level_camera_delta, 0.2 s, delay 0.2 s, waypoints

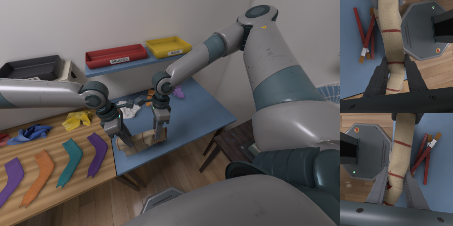R -66 484 282, -17 96 -23, -34 16 93, 31. L -181 483 242, 19 97 -11, 34 -18 -93, 31. Base. Head -23 49. Camera 652, 0 76 65, 100 0 0

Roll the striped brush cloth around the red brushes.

R500500500500500500497 L500500501501500501496
